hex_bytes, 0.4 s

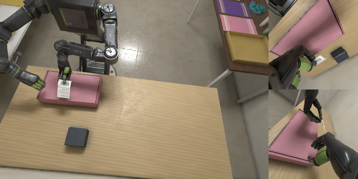R -537 924 447, 7 100 -1, 96 -7 -26, 35, tips 15 22 124, 21 72 125, 4 72 125, -12 73 122, -28 75 109. L -360 874 443, -8 26 -96, -2 -96 -26, 0, tips 15 -42 123, 20 -53 125, 4 -53 124, -13 -49 121, -28 -51 110. Base. Camera 1082, 9 90 42, 100 -10 0

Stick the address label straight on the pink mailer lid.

800800800800800800A168008008008008008008008008008008008008008008007FF7BA7E3800800800FFF800800800800800800800800800800800800800800800800800800
